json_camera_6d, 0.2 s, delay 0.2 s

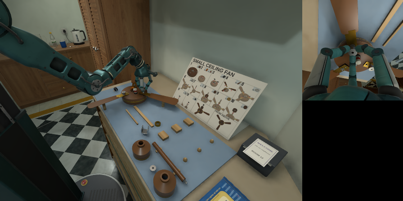R -48 -76 900, 2 82 58, -91 25 -33, 18, tips 0 -17 151, 15 9 151, -15 9 152. Base. Camera 566, -2 -81 -58
{"arm": {"position": [-0.048, -0.076, 0.900], "rotation": [0.415, 0.521, -0.746, -0.910, 0.254, -0.328], "gripper": 0.018, "thumb": [0.000, -0.017, 0.151], "index": [0.015, 0.009, 0.151], "middle": [-0.015, 0.009, 0.152]}, "base": [0.000, 0.000, 0.000]}

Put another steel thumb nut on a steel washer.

{"arm": {"position": [-0.049, -0.074, 0.902], "rotation": [0.414, 0.521, -0.746, -0.910, 0.254, -0.328], "gripper": 0.003, "thumb": [-0.001, -0.003, 0.144], "index": [-0.004, 0.000, 0.141], "middle": [0.006, -0.005, 0.138]}, "base": [0.000, 0.000, 0.000]}
